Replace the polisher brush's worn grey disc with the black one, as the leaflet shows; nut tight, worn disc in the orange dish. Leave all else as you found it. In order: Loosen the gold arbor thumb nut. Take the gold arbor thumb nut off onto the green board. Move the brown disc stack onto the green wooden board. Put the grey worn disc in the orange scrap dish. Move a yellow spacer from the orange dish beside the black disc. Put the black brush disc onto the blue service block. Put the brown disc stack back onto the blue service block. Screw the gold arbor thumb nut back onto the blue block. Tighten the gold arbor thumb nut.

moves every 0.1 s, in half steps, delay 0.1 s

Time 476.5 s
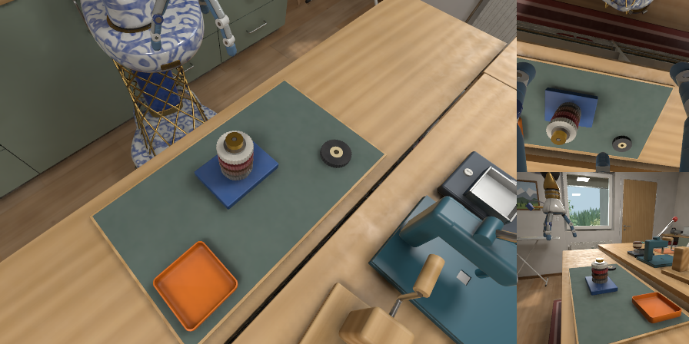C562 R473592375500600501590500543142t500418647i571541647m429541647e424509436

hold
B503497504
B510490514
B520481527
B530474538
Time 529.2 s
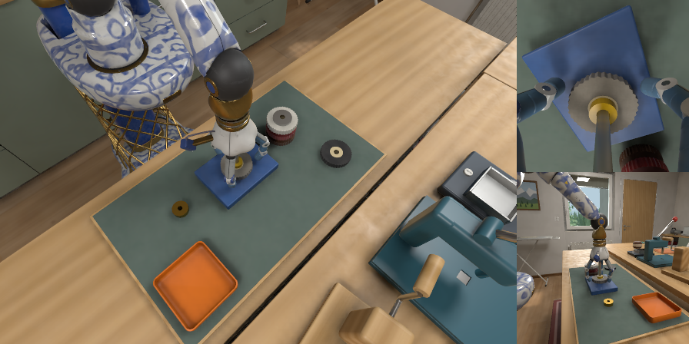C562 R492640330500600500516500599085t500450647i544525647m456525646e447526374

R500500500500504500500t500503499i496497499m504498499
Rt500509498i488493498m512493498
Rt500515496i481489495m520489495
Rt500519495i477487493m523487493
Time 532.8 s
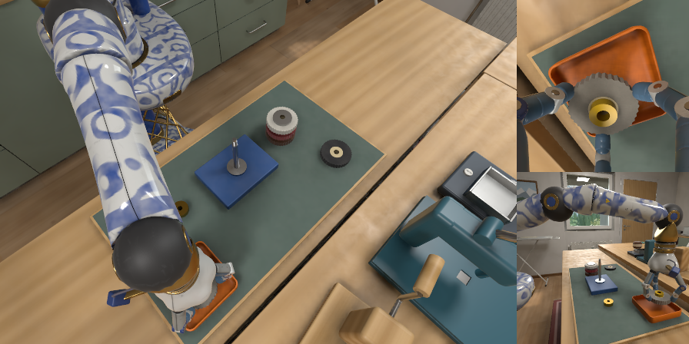C562 R477638265500600500518500598067t500459646i536521646m464521646e444565338

R496520500
R496530499
R498534499
R498530499i478486493m522487493
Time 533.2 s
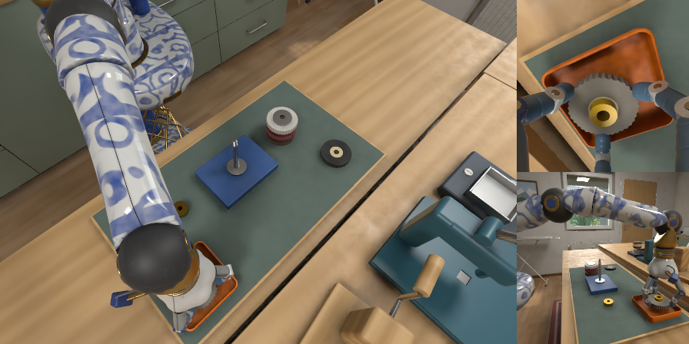C562 R477643264500600500518500598067t500459646i536521646m464521646e443566338

R500522500
R500512500
hold
hold
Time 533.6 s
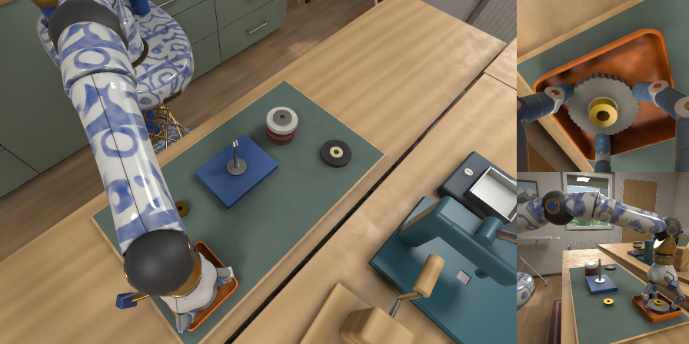C562 R476647264500600500518500598067t500459646i536521646m464521646e444568337

R500500500t500509499i489493498m511493498
Rt500499500i500500501m501500500
Ri501500500m499501500
Rt500499500i501501500m499501500
Rt500499500i501501500m499501500
R500498500t500498500i502501500m498501500
R500490500t500496500i503502500m497502500
R500482500t500497500
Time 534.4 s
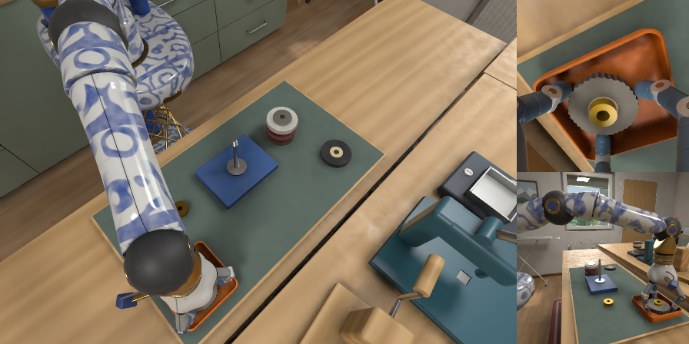C562 R477646264500600500518500598074t500455646i539523647m461522646e444568337

R500480500m498501500
R500482500t500499500
hold
hold
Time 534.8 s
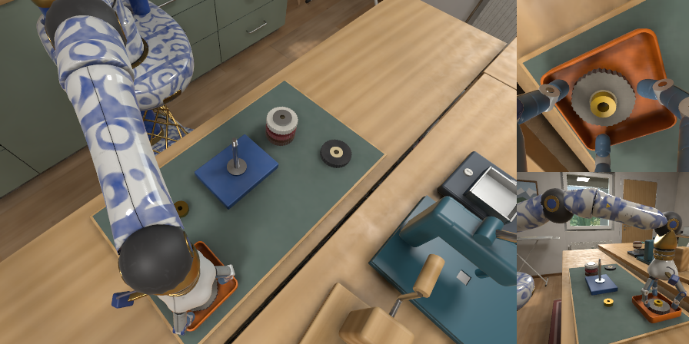C562 R477643264500600500518500598079t500452646i541524646m459524646e443567337

hold
R500498500500504500500t500503500i498499500m502499500
R500498500500506500500t500508500i493496500m507496500
Rt500512500i490494500m510494500
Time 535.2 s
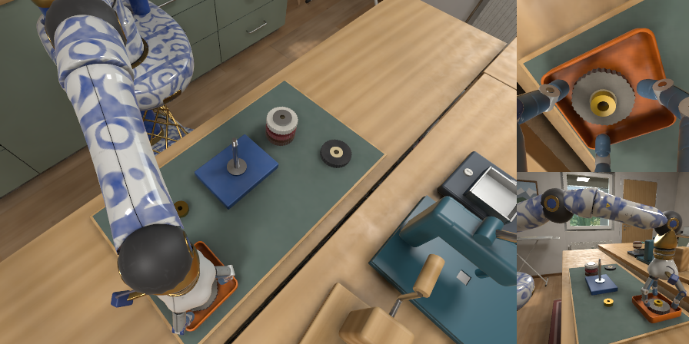C562 R477643264500600500520500598077t500454646i541523646m460523646e443567337

Rt500512500i490494500m510494500
R500504500t500511500i490494500m510494500
R500508500t500503499i496498499m504498499
Rt500508498i489494497m511494497
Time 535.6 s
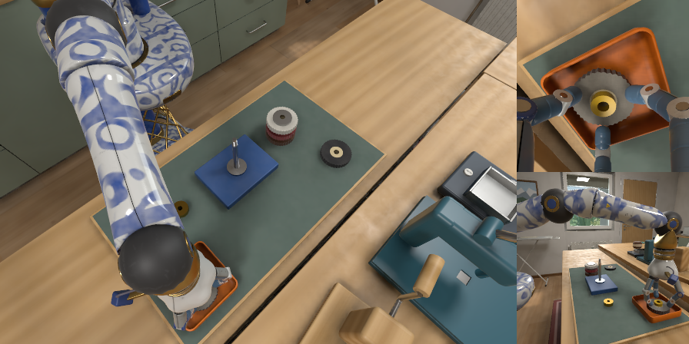C562 R477643264500600500521500598049t500468646i529516647m472516646e443567337

R499502502t500502500i497498500m502499500
Rt500504500i495497499m505497499
Rt500499502i502501502m498501502
Rt500502500i497498500m503498500
R498500499500504500500t500500501i500500501m499500501
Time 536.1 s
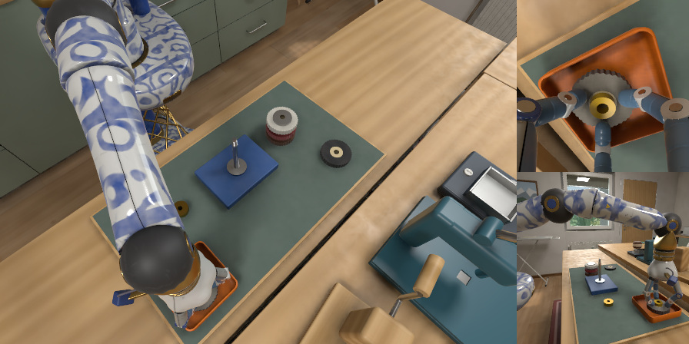C562 R477644265500600500521500598038t500472646i523513646m477513645e443567337

R500500500500506500500t500506500i495497500m504497500
R500500500t500511501i491495501m508495501
Rt500509500i493496500m507496500
Rt500505498i494497498m506497498
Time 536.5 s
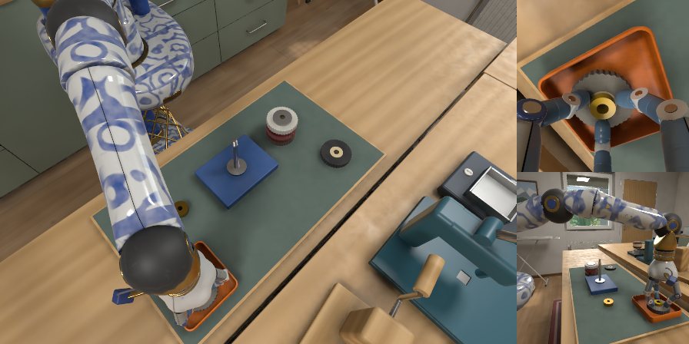C562 R477644264500600500523500597029t500478647i519511647m480511646e444567337

Rt500508495i489494494m511494494
Rt500511494i486492492m514492492
Ri487493493
hold
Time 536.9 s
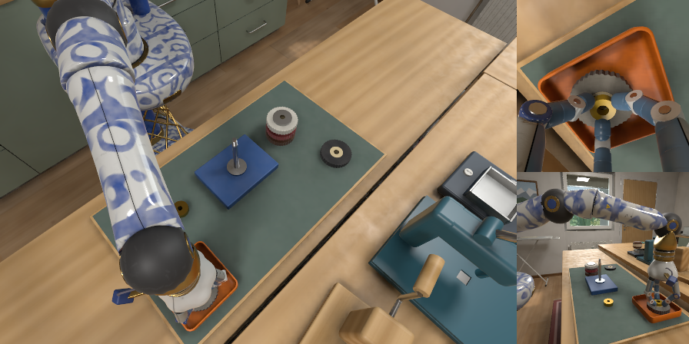C562 R476644264500600500523500597021t500482646i516509646m483509646e443567337

R500496500t500509496
R500484500
R503470503
R515468516
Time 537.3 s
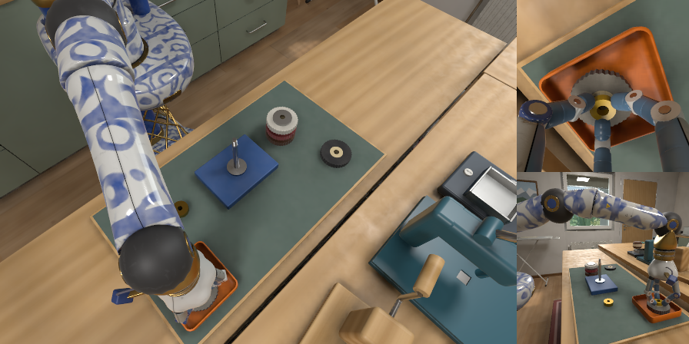C562 R476643264500600500523500597021t500482646i516509646m483509646e443566338

R530474533
R551478553
R566478570
R576480577
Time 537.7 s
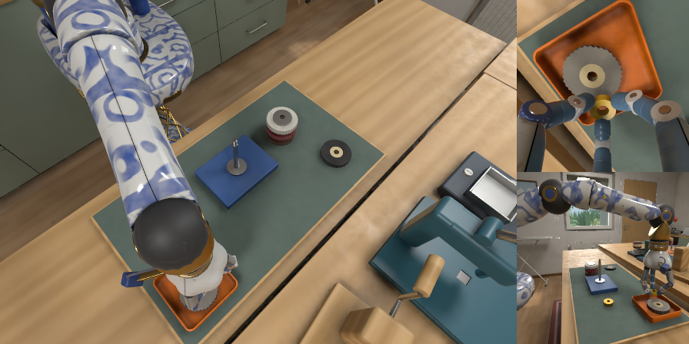C562 R483637271500600500523500597021t500482646i516509646m483509646e446558342

R579484581e541462550
R577486580
R579484581
R577484580
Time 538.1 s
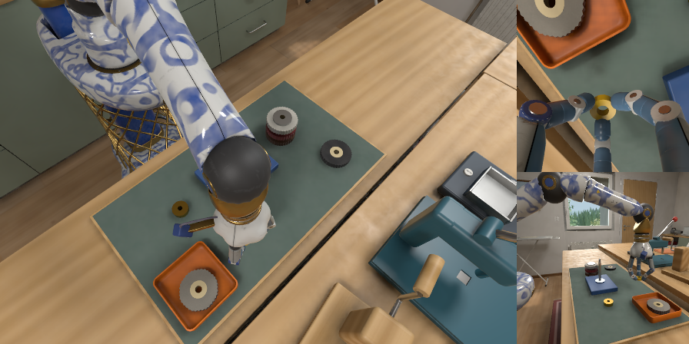C562 R499633288500600500523500597021t500482646i516509646m483509646e454549353

R577486580
R578486583
R578486583
R577486580
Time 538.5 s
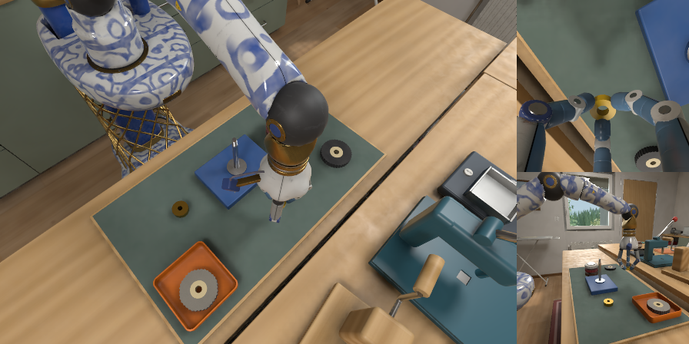C562 R516630306500600500523500597021t500482646i516509646m483509646e461546362

R579486581
R579486581
R578486583
R577492580
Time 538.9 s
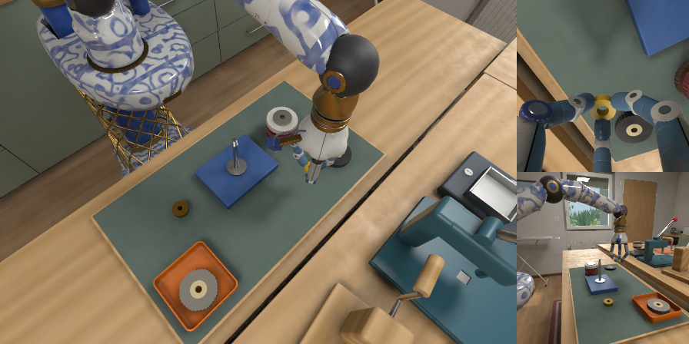C562 R533627323499600500523500597021t500482646i516509646m483509646e469548370

R574502577
R565520567
R549534552501500498500
R531542531
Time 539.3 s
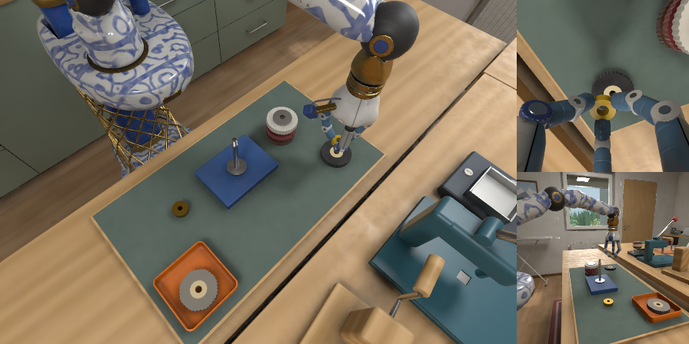C562 R548628339499600500523501597021t500482646i516509646m483509646e477555376

R516542515
R505528504
hold
hold
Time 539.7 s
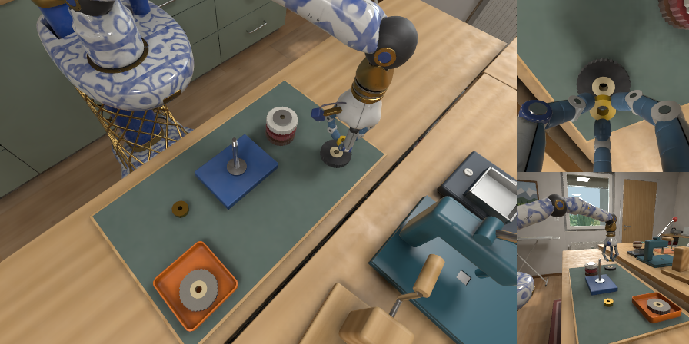C562 R553636343500600500523500597021t500482646i516509646m483509646e480560378

hold
R494512498
R490524498
R494532500e502502505
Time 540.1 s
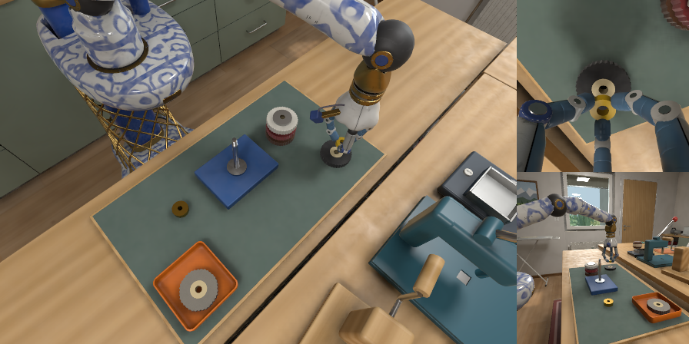C562 R552638343500600500523500597021t500482646i516509646m483509646e480559378

R498532499
R500528500
R498520499
R500510500
